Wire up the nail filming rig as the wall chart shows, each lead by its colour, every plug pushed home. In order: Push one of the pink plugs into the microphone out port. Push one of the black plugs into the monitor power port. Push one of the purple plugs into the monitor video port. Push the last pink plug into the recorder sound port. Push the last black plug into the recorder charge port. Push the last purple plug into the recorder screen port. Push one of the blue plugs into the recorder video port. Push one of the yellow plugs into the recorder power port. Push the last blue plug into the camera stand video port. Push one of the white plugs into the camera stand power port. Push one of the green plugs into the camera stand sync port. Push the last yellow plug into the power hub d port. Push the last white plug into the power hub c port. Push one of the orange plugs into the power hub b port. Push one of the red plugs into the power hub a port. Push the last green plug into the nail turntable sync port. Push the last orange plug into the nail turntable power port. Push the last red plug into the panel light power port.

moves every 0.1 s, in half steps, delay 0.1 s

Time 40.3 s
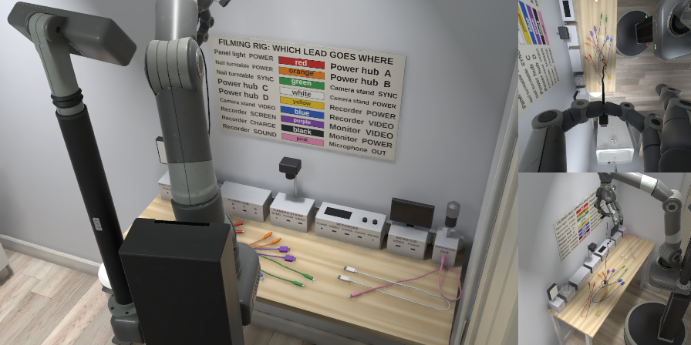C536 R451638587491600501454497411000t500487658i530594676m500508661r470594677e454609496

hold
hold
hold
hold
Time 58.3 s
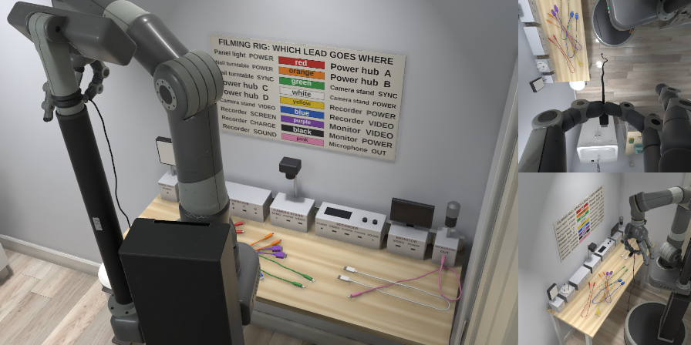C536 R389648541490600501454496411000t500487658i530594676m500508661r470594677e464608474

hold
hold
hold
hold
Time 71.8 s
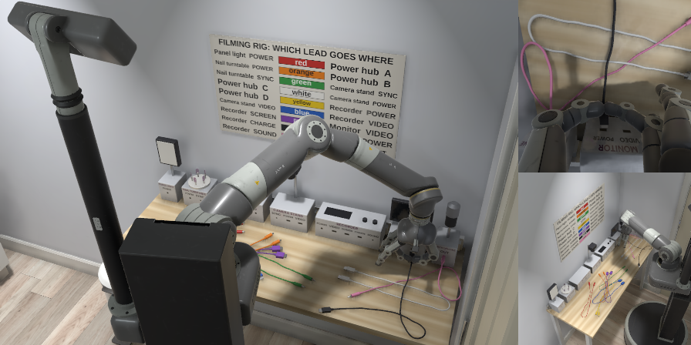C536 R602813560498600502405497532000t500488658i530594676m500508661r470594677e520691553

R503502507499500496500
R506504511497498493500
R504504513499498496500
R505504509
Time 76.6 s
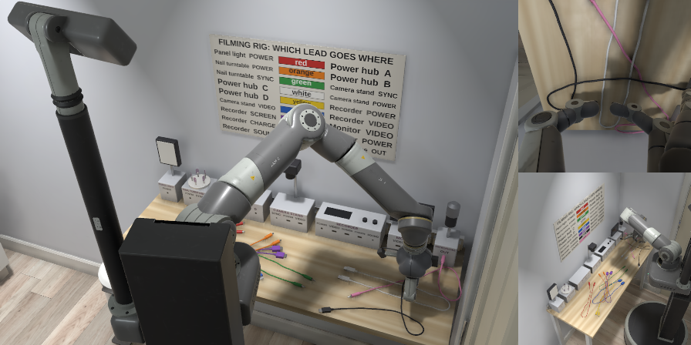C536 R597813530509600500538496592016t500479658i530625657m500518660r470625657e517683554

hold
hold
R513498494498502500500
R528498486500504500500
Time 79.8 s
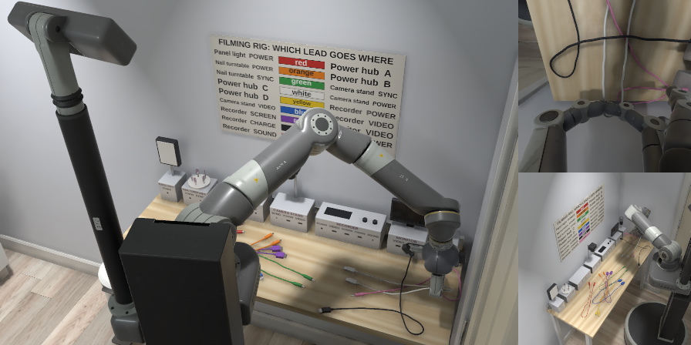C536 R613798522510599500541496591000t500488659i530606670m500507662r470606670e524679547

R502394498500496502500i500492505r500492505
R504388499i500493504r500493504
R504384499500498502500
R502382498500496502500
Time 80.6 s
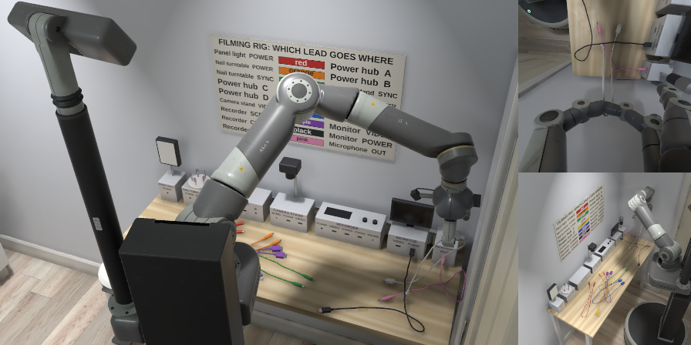C536 R613750522510599501536496593000t500488659i530596676m500507662r470597676e514655542

R500384500498496502500i500498500r500498501
R500386500498496502500
R502396500500496502500
R502406498
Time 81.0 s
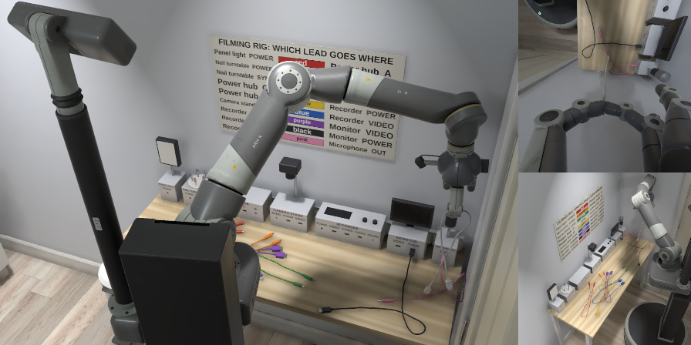C536 R613725522510600500533497594000t500488659i530594676m500507662r470595676e510645536

R500416500500498500500
R500426502500496500500
R500436500
R502446498
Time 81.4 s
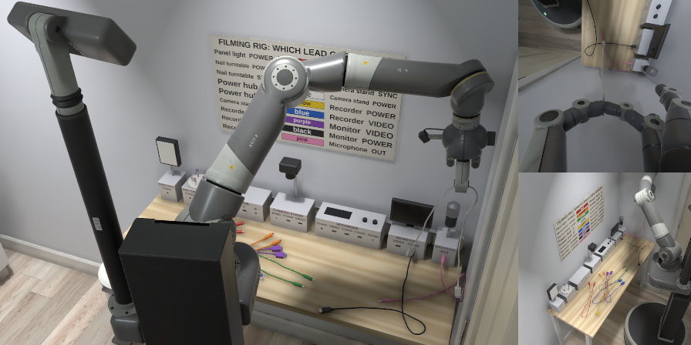C536 R613707522510599500531497595000t500488659i530594676m500507662r470595677e508639531

R500456500
R500466502500498500500
R500476500
R500486500
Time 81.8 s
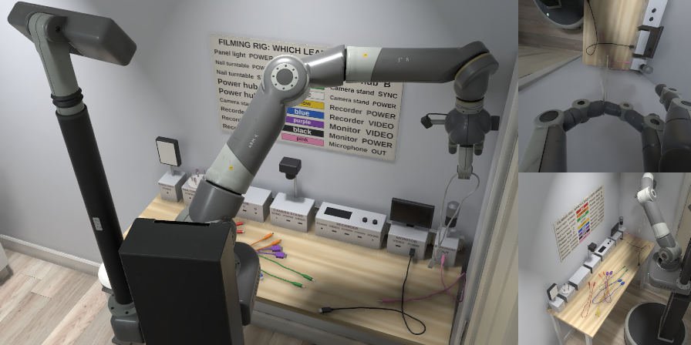C536 R614697522510599500530497595000t500488659i530594676m500507662r470594677e508637528

R500494500
R500498500
hold
hold
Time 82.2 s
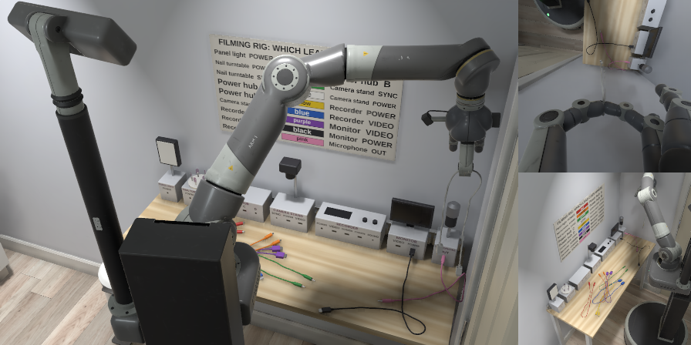C536 R614697522510600500530497595000t500488659i530594676m500507662r470594677e508636527

hold
hold
R498500500
hold
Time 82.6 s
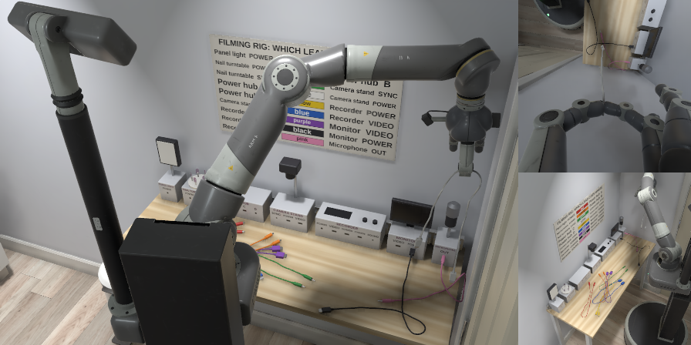C536 R614697522510600500530497595000t500488659i530594676m500507662r470594677e508636527

R498498500
hold
hold
hold
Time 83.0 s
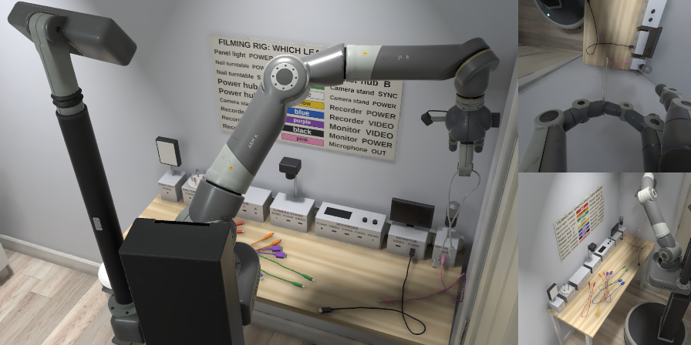C536 R613696522510600500530497595000t500488659i530594676m500507662r470594677e508636527

hold
hold
hold
hold
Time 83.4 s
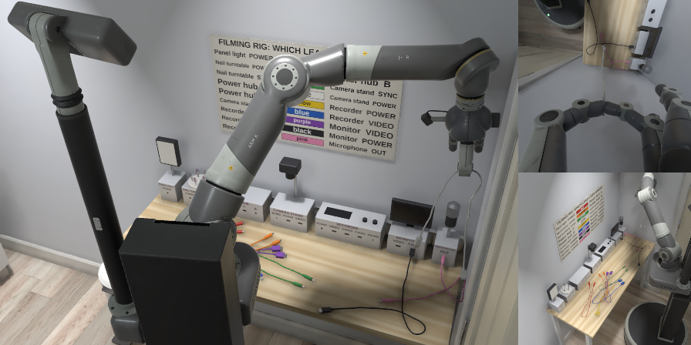C536 R613696522510600500530497595000t500488659i530594676m500507662r470594677e508636527

hold
hold
hold
hold
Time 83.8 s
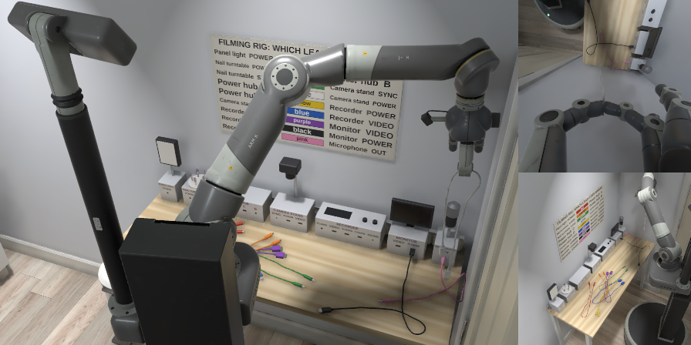C536 R613696522510600500530497595000t500488659i530594676m500507662r470594677e508636527

hold
hold
hold
hold
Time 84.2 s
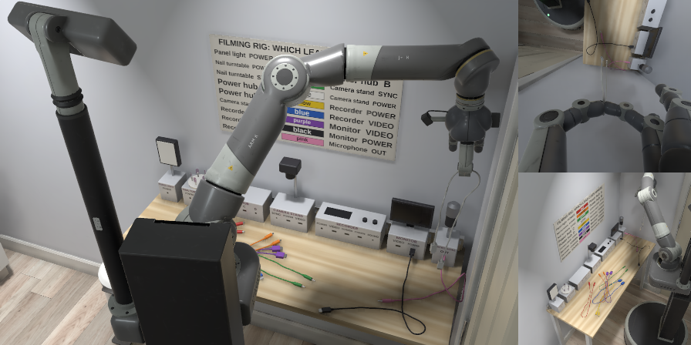C536 R613696522510600500530497595000t500488659i530594676m500507662r470594677e508636527

hold
hold
hold
hold
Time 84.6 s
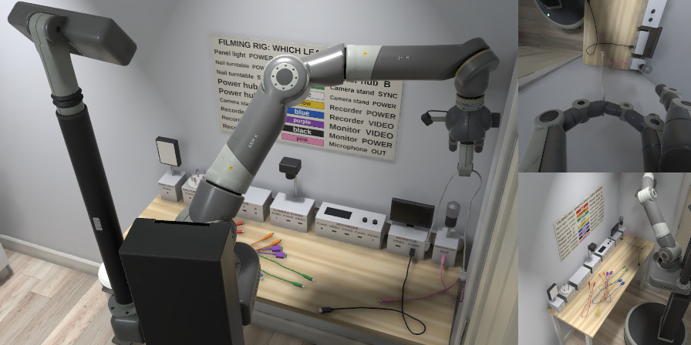C536 R613696522510600500530497595000t500488659i530594676m500507662r470594677e508636527

hold
hold
hold
hold
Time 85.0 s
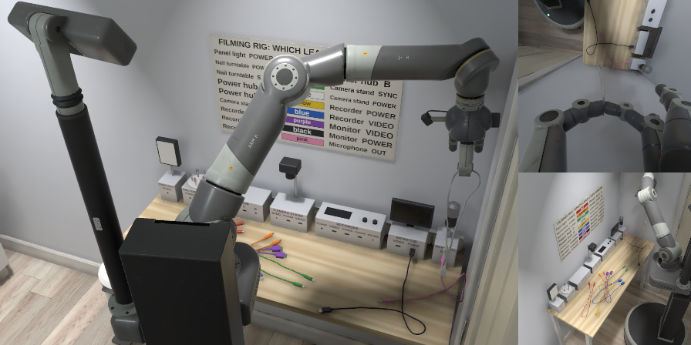C536 R613696522510600500530497595000t500488659i530594676m500507662r470594677e508636527

hold
hold
hold
hold
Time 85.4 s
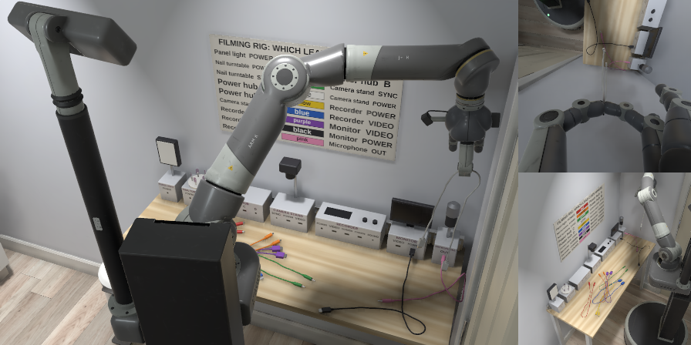C536 R613696522510600500530497595000t500488659i530594676m500507662r470594677e508636527

hold
hold
hold
hold
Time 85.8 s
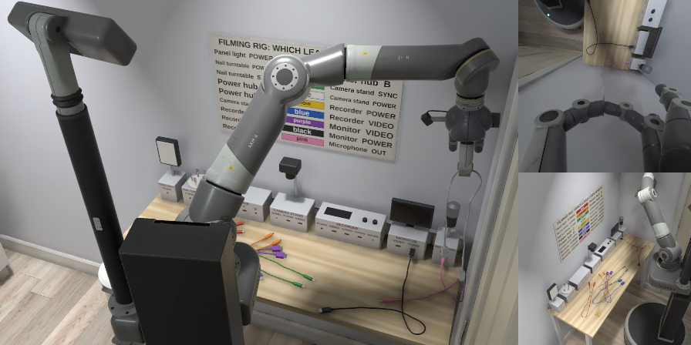C536 R613696522510600500530497595000t500488659i530594676m500507662r470594677e508636527

hold
hold
hold
hold
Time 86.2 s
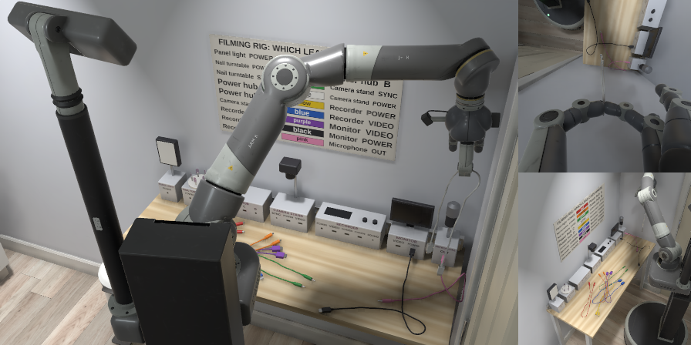C536 R613696522510600500530497595000t500488659i530594676m500507662r470594677e508636527

hold
hold
hold
hold
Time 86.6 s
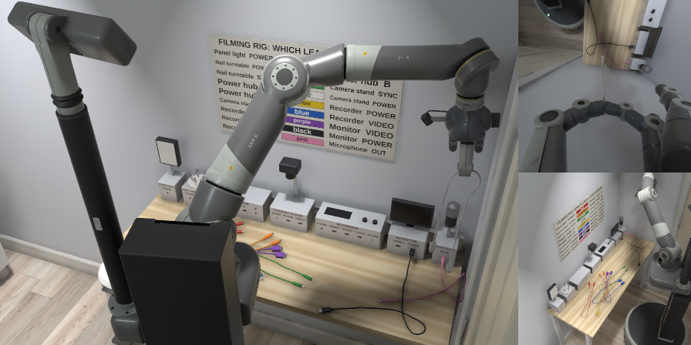C536 R613696522510600500530497595000t500488659i530594676m500507662r470594677e508636527

hold
hold
hold
hold
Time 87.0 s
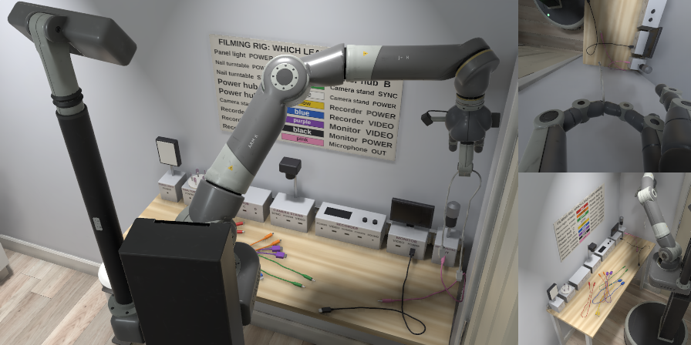C536 R613696522510600500530497595000t500488659i530594676m500507662r470594677e508636527

hold
hold
hold
hold
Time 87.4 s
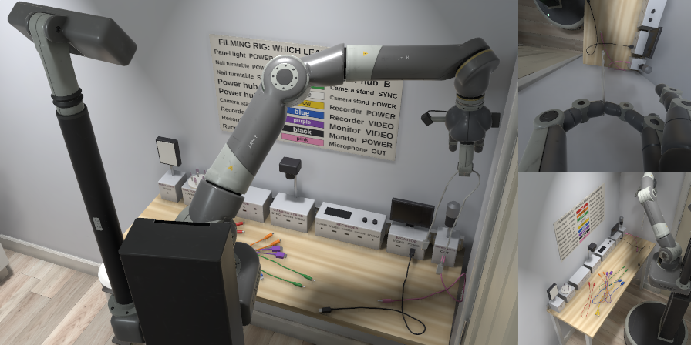C536 R613696522510600500530497595000t500488659i530594676m500507662r470594677e508636527

hold
hold
hold
hold
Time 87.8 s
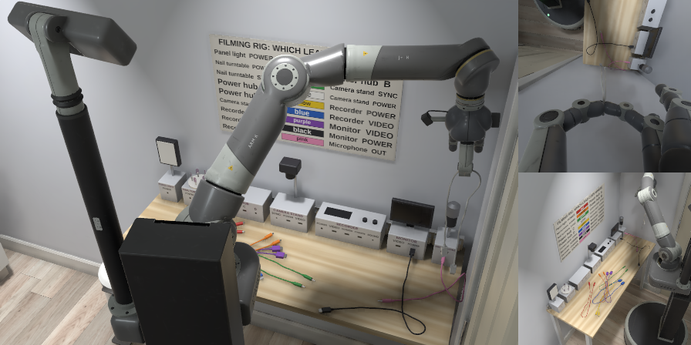C536 R613696522510600500530497595000t500488659i530594676m500507662r470594677e508636527

hold
hold
hold
hold
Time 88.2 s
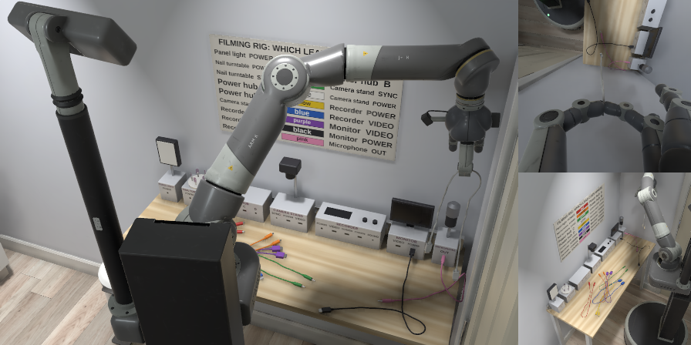C536 R613696522510600500530497595000t500488659i530594676m500507662r470594677e508636527

hold
hold
hold
hold
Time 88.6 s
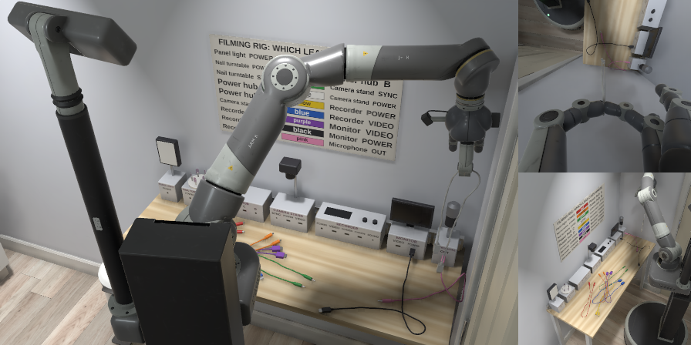C536 R613696522510600500530497595000t500488659i530594676m500507662r470594677e508636527

hold
hold
R493500503500496500500
R485500506500494502500
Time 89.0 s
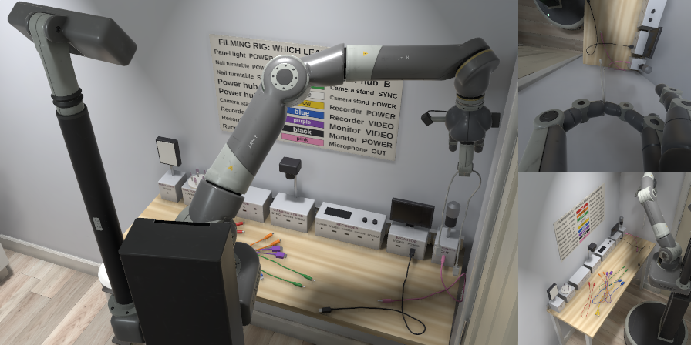C536 R613697522510600500530497595000t500488659i530594676m500507662r470594677e508636527

R474500510500490500500
R463500517500484500500
R450500521500480500500
R441500525500476500500
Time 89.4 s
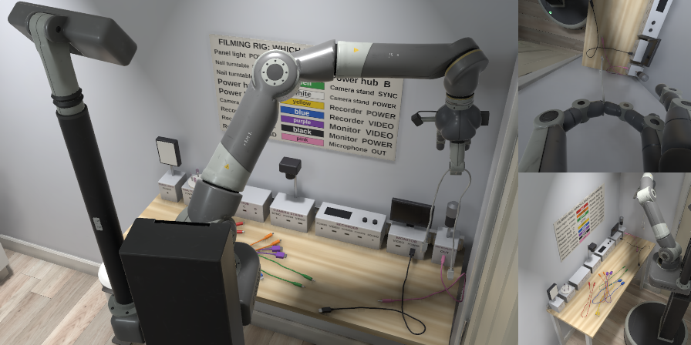C536 R607697525510600501520497598000t500488659i530594676m500507662r470594677e503634529

R430500532500470500500
R418500536500466502500
R405500540500462502500
R398500543500458502500
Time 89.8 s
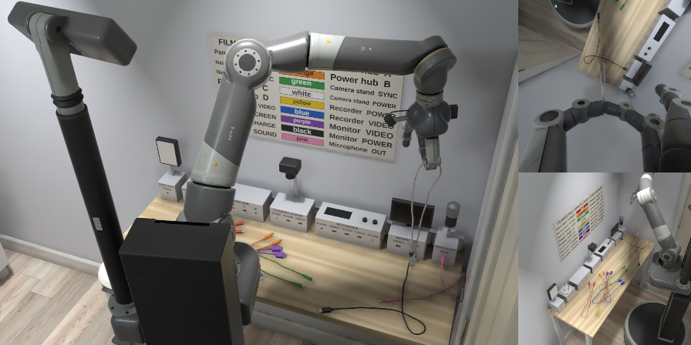C536 R590697532509600504496496600000t500488659i530594676m500507662r470594677e488626529

R401500541500458502500
R409500539500462502500e430464453
R415502538500464502500
R424502533500468502500
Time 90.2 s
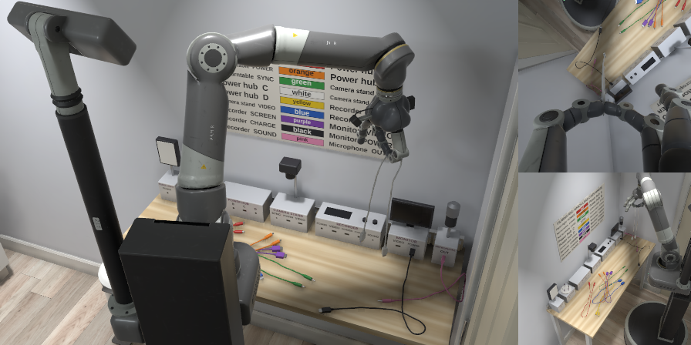C536 R567698543507599507462496593000t500488659i530594676m500507662r470594677e466616518

R433500530498472502500e466476444
R439500527500474502500e477478438
R439500525500476502500e481482440
R441500525500476500500e484486449
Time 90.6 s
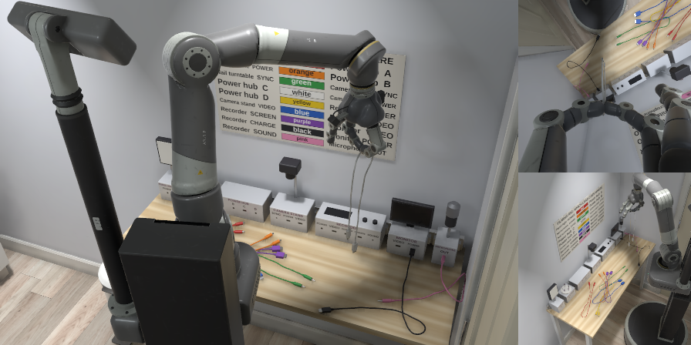C536 R554698548506600508446496584000t500488659i530594676m500507662r470594677e460612508

R441502525500476502500e476492472
R444502524500478502500e463502502
R446500524500478502500e450508521
R441500527500476502500e443514532
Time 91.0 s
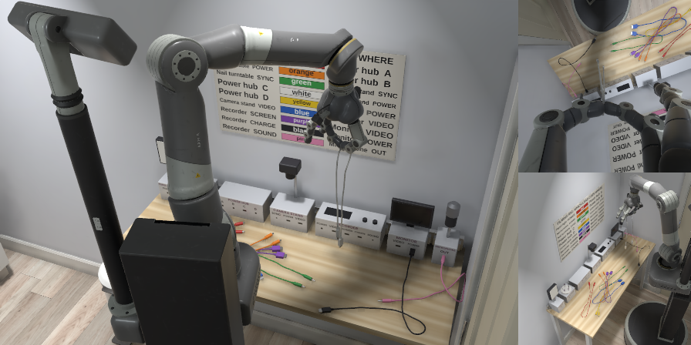C536 R540698555504600509430497572000t500488659i530594676m500507662r470594677e451611504

R420502536500466500500e418524546
R393502548500454500500e403530540
R376502558500448502500
R370504559500446502500
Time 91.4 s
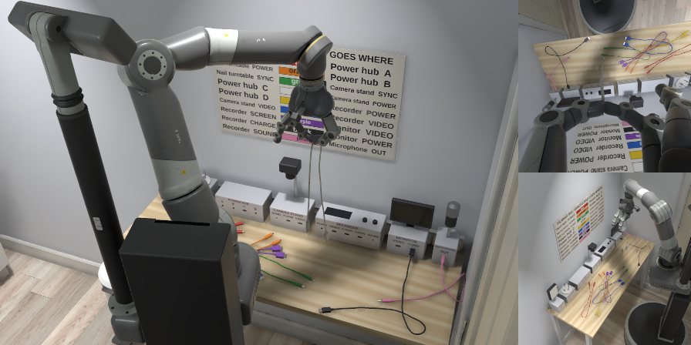C536 R522698563502600509413497550000t500488659i530594676m500507661r470594677e436615511

R371506559500444502500e450506468
R369506563500442502500e467502465
R368506567500444502500e478500470
R368506567500444502500e487500478
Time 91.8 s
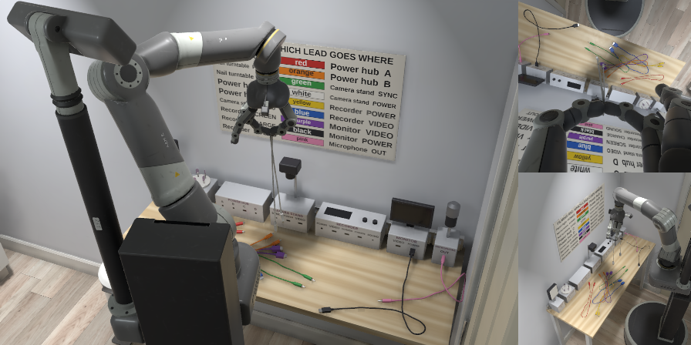C536 R489700579498600509400498504000t500488659i530594676m500507661r470594677e421618504

R370508567499444504500e496498487
R370508567499444504500e507496495
R370508569500444502500e514496504
R370508571502444502500e505504519
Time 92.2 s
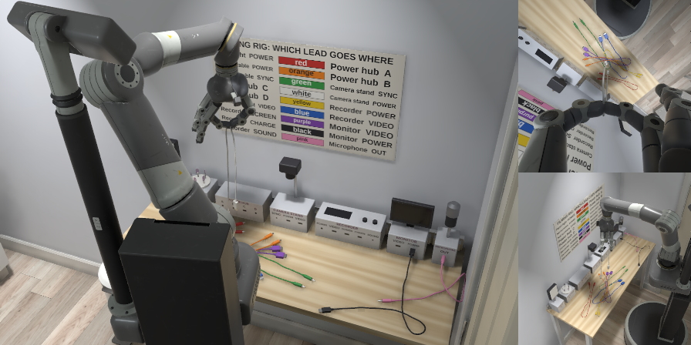C536 R460702594494600506408497462000t500488659i530594676m500507661r470594677e421618503

R372508571502444502500
R371508573502444502500
R372508571502444502500
R374510570502444502500
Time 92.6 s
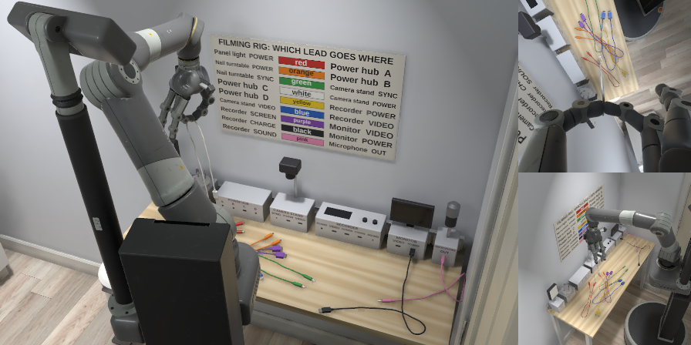C536 R435703608492600503428497430000t500488659i530594676m500507661r470594677e418622509

R383516565502448502500
R396522561502452502500
R415532552501456504500
R432542544501462504500
